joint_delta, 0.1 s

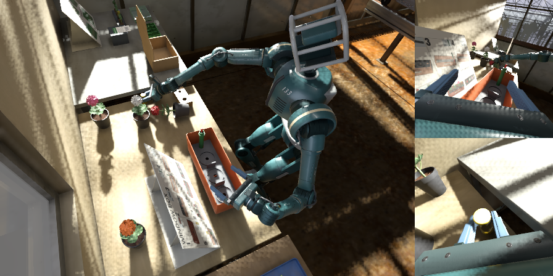R joints 83 20 -118 40 -133 24 74, 786 -273 35, 83 -10 -55, -12 -99 0, 34. L joints -1 35 39 107 -69 78 -52, 426 367 205, 64 -76 -7, -77 -64 2, 110. Torso joints 336. Base. Camera 579 788 1045, -11 -59 -80, -99 11 5

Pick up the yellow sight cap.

R500500500500500500500466 B500500500
